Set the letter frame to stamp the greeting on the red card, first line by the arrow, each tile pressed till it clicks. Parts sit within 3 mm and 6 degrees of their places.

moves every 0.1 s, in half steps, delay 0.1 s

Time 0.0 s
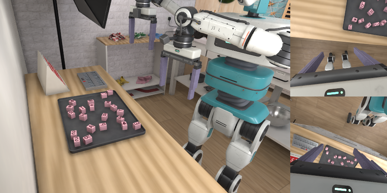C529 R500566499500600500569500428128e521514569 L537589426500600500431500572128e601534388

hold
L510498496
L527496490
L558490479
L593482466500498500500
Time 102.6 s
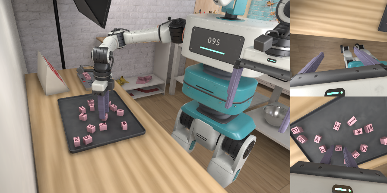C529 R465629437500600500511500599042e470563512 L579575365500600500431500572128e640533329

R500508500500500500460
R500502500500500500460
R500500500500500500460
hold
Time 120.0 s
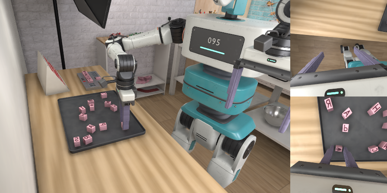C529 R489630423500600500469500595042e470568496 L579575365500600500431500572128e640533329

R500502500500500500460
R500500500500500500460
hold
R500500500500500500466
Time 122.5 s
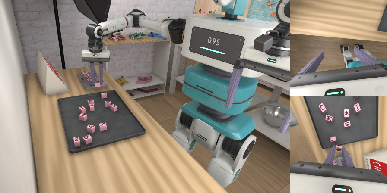C529 R445618496500600500401500484027e492543552 L579575365500600500431500572128e640533329

R452510579501454501500
R464516558501466501500
R476518538501478501500
R486516520501488501500
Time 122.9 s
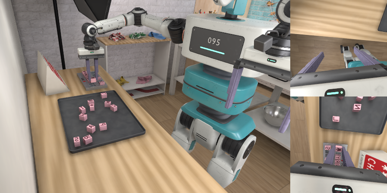C529 R436621512500600500410500456027e495540555 L579575365500600500431500572128e640533330

R494512508501494501500
hold
R500502500
hold
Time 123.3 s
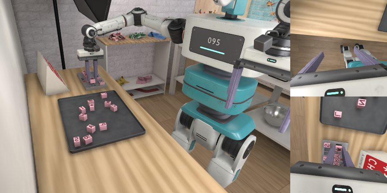C529 R434623514500600500412500452027e495540555 L579575365500600500431500572128e640533329

hold
R500510500
R501520499
R501522499500498500500
R500518500
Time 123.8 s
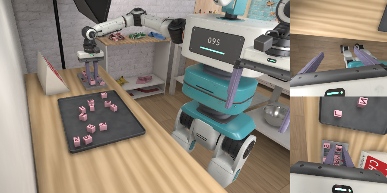C529 R434626514500600500412500452027e495541555 L579575365500600500431500572128e640533329

R500516500
R500518500
R500524500
R500528500
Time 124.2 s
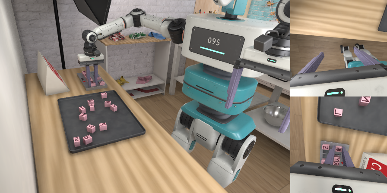C529 R434629513500600500413500451027e494541554 L579575365500600500431500572128e640533329

R500524500
R500522500
R500510500
R500498500
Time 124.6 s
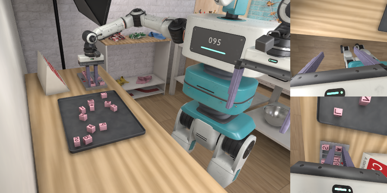C529 R434630513499600500413500451027e494541554 L580575365500600500431500572128e640533329

R500496500
hold
hold
R500496500500500500511
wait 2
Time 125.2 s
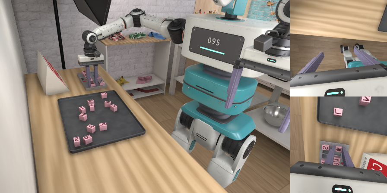C529 R434630513500600500413500451027e494541554 L579575365500600500431500572128e640533329

hold
R500496500
R500482500
R501464499e504504507
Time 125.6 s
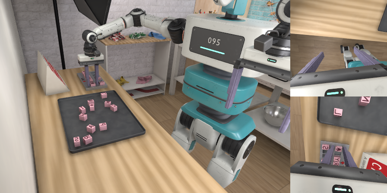C529 R434630513499600500413500451038e494541554 L579575365500600500431500572128e640533329

R504460487500492500500
R506466472500480500495
R513476448500464497500
R519484419500446497500
